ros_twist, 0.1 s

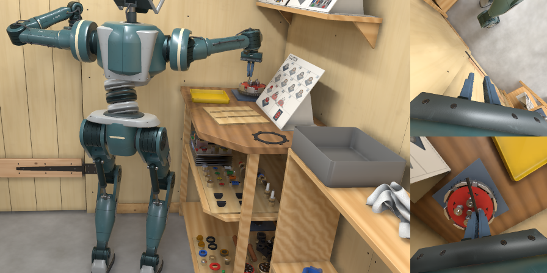R 486 -523 963, 0 -1 -100, 15 99 -1, 4. L 300 360 1035, 0 0 -100, -82 58 0, 22. Base. Camera -1669 -475 1388, 93 7 -35, 10 -99 7

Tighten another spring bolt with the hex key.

right_twist: {linear: {x: 0.015, y: 0.022, z: 0.000}, angular: {x: 0.04, y: -0.02, z: -1.91}}
right_gripper: {position: 0.000}
left_twist: {linear: {x: 0.000, y: 0.000, z: 0.000}, angular: {x: 0.00, y: 0.00, z: 0.00}}
left_gripper: {position: 0.022}
cmd_vel: {linear: {x: 0.000, y: 0.000}, angular: {z: 0.00}}
